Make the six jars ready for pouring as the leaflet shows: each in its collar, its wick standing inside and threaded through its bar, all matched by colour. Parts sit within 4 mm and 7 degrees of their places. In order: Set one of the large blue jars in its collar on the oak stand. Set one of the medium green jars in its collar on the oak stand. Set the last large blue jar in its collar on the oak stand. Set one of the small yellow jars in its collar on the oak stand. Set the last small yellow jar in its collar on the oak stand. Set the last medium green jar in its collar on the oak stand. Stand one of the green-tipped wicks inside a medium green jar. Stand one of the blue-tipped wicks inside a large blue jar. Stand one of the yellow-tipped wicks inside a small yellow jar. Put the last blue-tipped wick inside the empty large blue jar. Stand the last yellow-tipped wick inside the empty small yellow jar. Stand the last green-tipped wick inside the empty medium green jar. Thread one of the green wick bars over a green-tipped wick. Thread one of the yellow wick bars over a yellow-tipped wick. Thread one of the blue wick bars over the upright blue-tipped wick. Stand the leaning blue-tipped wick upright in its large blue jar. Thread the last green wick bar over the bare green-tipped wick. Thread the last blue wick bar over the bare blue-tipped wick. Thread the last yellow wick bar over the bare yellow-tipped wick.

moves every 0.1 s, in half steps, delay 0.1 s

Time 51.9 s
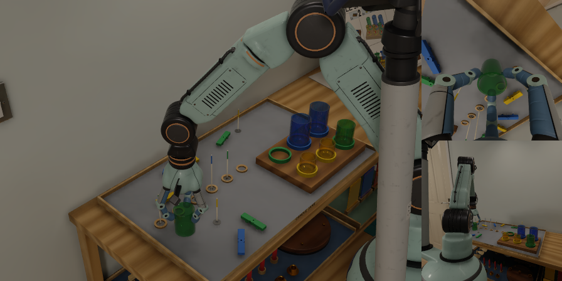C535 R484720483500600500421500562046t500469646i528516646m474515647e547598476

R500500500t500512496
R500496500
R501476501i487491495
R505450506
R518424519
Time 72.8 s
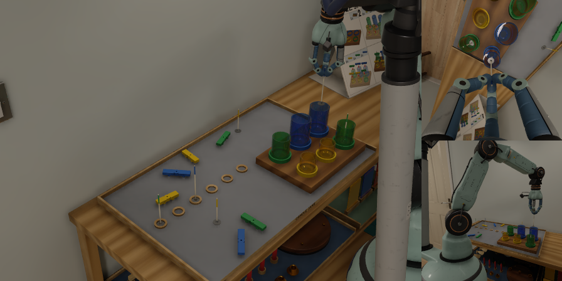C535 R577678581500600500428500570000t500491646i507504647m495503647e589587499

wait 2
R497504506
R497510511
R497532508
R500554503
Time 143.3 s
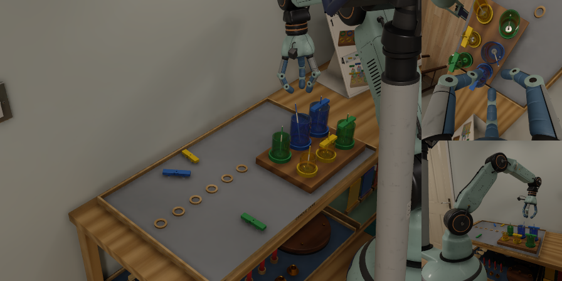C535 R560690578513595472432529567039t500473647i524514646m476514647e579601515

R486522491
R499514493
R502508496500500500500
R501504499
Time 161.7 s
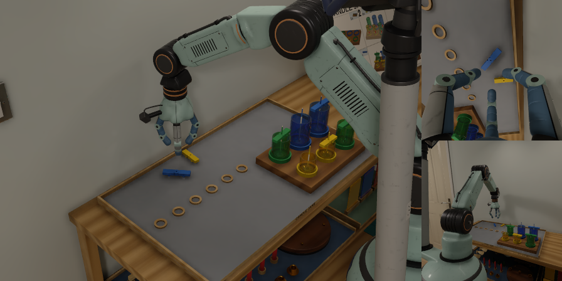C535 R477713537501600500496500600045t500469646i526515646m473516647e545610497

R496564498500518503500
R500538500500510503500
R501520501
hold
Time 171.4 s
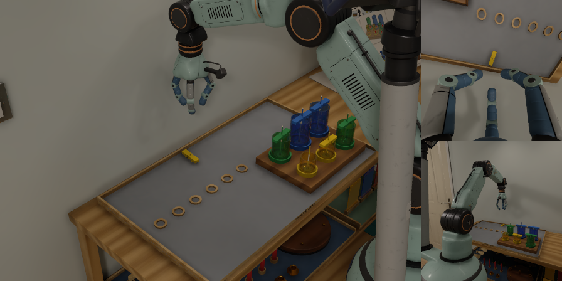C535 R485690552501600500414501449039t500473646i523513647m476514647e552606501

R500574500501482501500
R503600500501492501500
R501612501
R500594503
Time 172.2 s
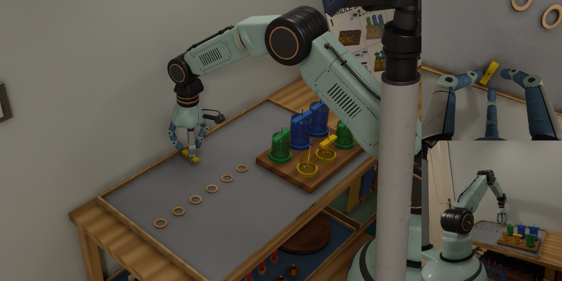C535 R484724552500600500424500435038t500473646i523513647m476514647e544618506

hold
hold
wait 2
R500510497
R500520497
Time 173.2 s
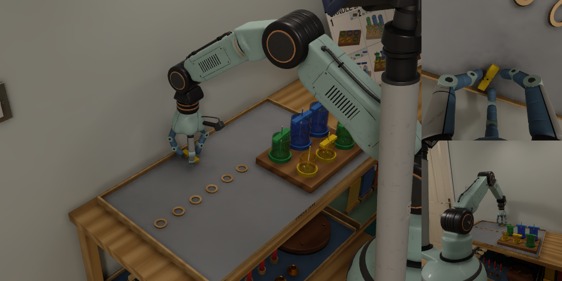C535 R483729552500600500423500436038t500473646i523513647m476514647e543620507

hold
hold
R500504500t500504500i495497499m504497500
R500508500
Rt500504500i495497500m504497500
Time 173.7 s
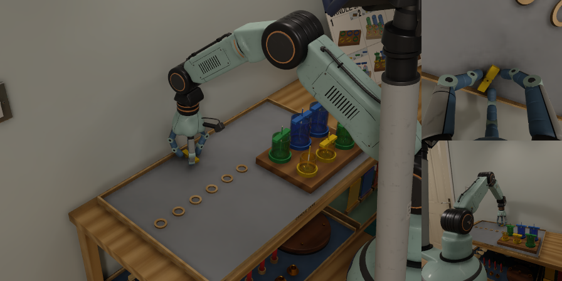C535 R484730552500600500423500436037t500474646i523513647m477514647e542620507

R500502500t500504500i496498500m504498500
Rt500504500i496498500m504498500
Rt500504500i495498500m504498500
Rt500502500i496498500m504497500
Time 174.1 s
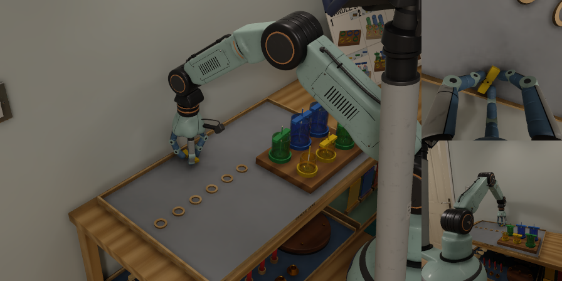C535 R484731552500600500423500436025t500479646i517510647m482510647e542621508

Rt500499500i500499500m504497500
Ri501500500m505497500
Rm503498500
Rt500505499i495496498m504497498
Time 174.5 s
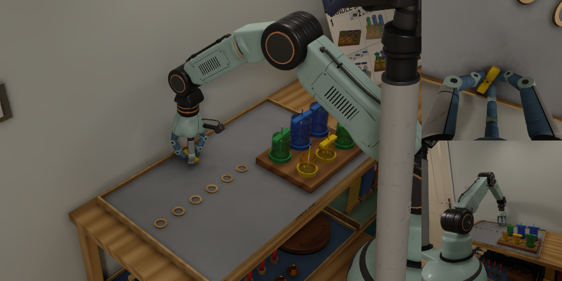C535 R484731552500600500423500436021t500478647i515509647m486508647e542621508

Rt500505498m503498497
Ri495497498
Rt500505499m501498499
Rt500505499i498498499
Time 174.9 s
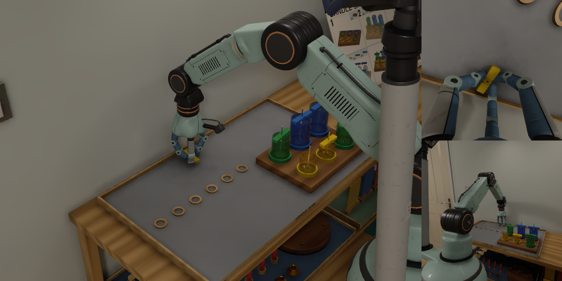C535 R484731552500600500423500436016t500479647i512508646m489508645e542621508

Ri499497499
hold
hold
R501478499
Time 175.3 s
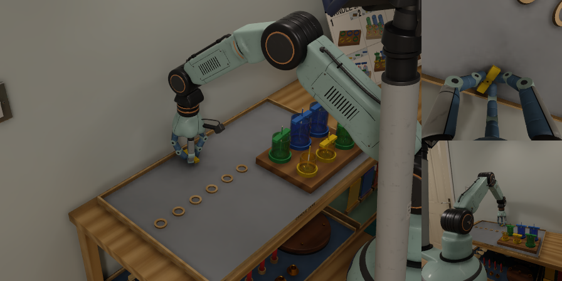C535 R484731552500600500423500436016t500480647i512508646m489508646e542621508

R504452499500502500500m501496499
R511424498500518500500
R521406494499536499500
R540400490499546499500
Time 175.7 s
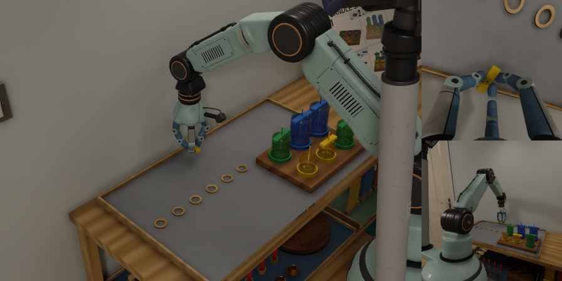C535 R485718552500600501417500444016t500480647i512508646m489507646e545615505

R560402485500552500500
R581420481500552500500
R600438478499552499500
R610462474499552499500
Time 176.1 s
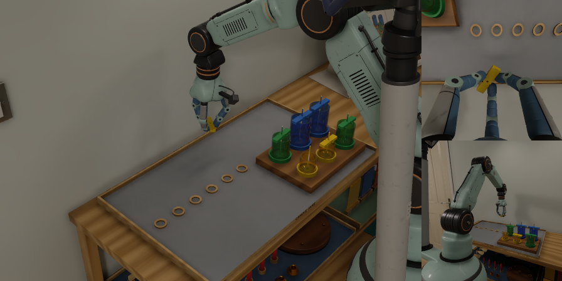C535 R500699548500600501402500478016t500480647i512508646m489507646e558600498

R615480471499554499500t500505498i500497500m500497500
R620492470499554499500
R618498471499552499500
R620502472499552499500
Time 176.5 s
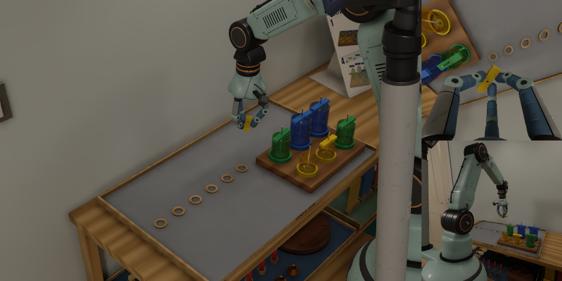C535 R525695542499600501402499518016t500480647i512508646m488507646e574587489

R618504471499552499500
R615510471499552499500
R610514474499550499500
R588518480499540499500
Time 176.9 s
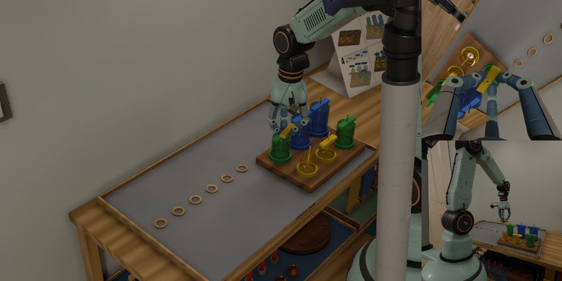C535 R550697536499600500416499554016t500480647i512508646m488507646e586580479

R560520485499528499500
R531520492500518497500
R514516498500510497500
hold
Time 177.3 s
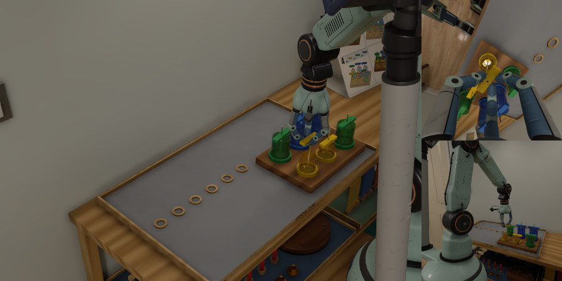C535 R561701533500600500428500569016t500480647i512508646m488507646e590579475

hold
hold
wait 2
R501510501500494500500
R503520503500490500500
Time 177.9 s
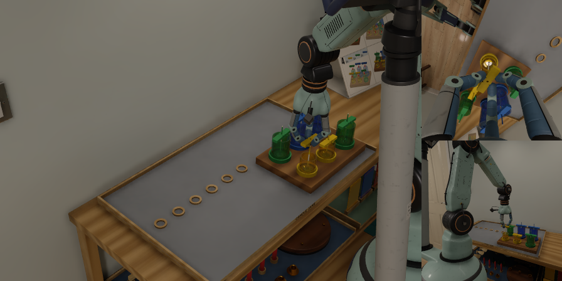C535 R561701533500600500428500570016t500480647i512508646m488507646e590579476

R501524504500492500500
R500524500
R500522500
R500520500
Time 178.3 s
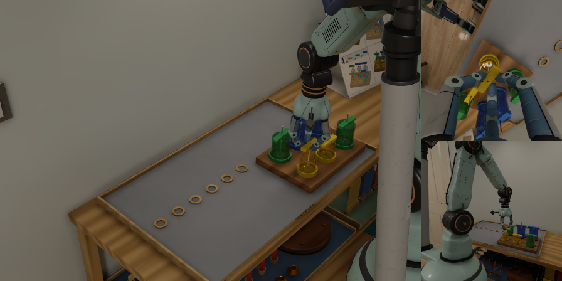C535 R562706533500600500425500566016t500480647i512508646m488507646e588580479

R500520500
R500520500
R500518500
R500516500
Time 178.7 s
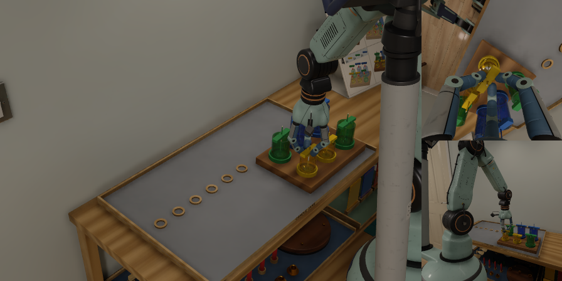C535 R562710533500600500425500566016t500480647i512508646m488507646e586581482

R500510500
R500504500
hold
hold
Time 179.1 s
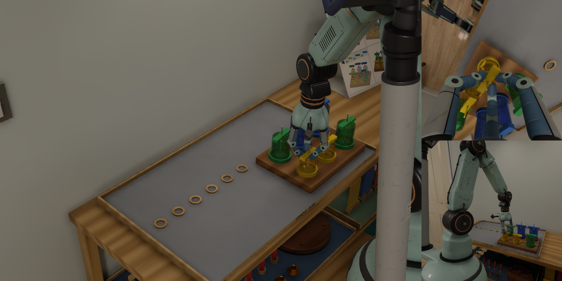C535 R562713533500600500425500566016t500480647i512508646m488507646e585582484

Rt500502499i500498500m500499500
Rt500501500i499500500m501500500
Rt500498500i502501500m498501500
Rt500496500i504502500m496502500
Rt500490499i512506500m487506500
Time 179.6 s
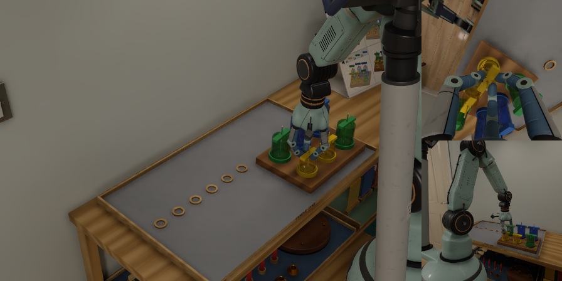C535 R562712533500600500425500566018t500478647i512509646m488508646e585582484

Rt500478499i525513499m475513499
Rt500468499i530516500m464520498
Rt500472498i524513500m475514499
Rt500488499i513507500m488507500
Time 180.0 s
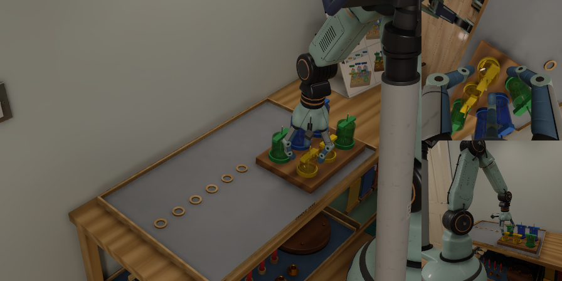C535 R562713533500600500425500566076t500452646i538522647m460523646e585582484

Rt500499501
Rt500503501
hold
Rt500501500
R500498500
R500484500
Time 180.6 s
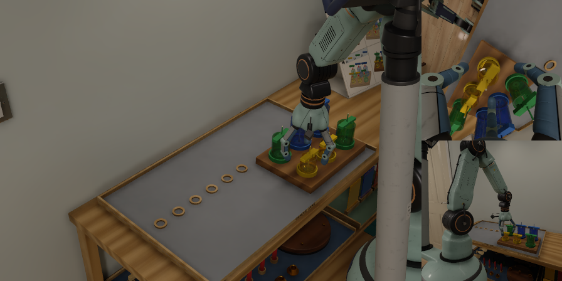C535 R562713533500600500425500566091t500446646i546527646m454527646e585582484

R500460500
R500430500
R500404500
R505392511
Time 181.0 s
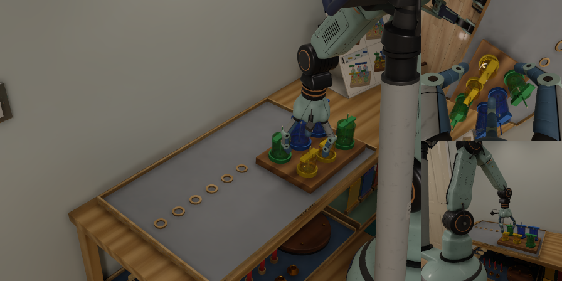C535 R561704534500600500425500566091t500447646i546527646m454527646e588580478

R516394534
R521412549
R521440552
R519464543
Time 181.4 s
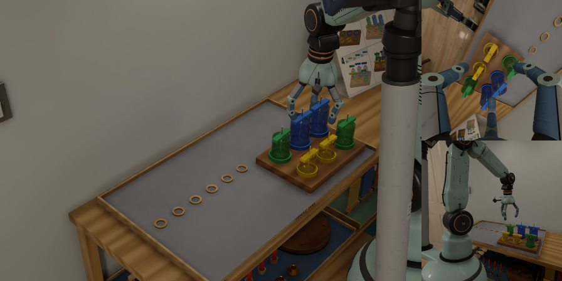C535 R564682539500600500425500566091t500447646i546527646m454527646e593577469

R512482527
R505492514
hold
hold
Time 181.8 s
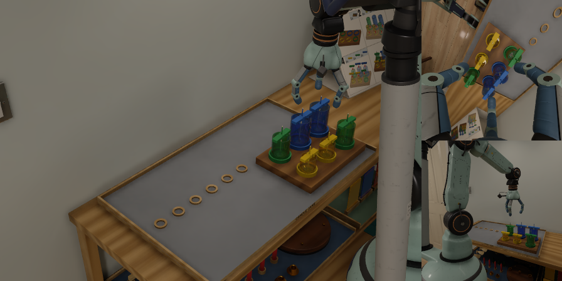C535 R567677546500600500425500566091t500447646i546527646m454527646e593578471

hold
hold
hold
hold
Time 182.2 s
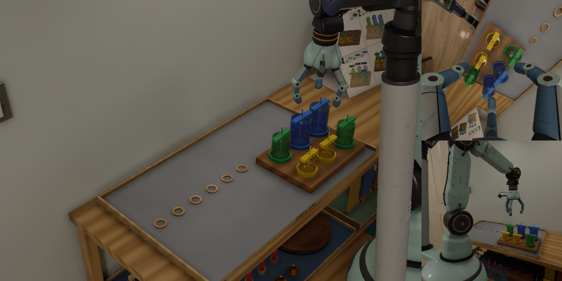C535 R567677546500600500425500566091t500447646i546527646m454527646e593578471

hold
hold
hold
hold
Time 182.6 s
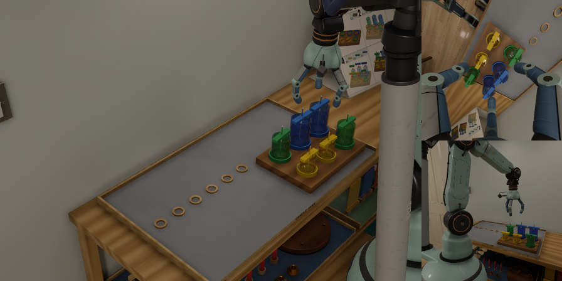C535 R567677546500600500425500566091t500447646i546527646m454527646e593578471

done
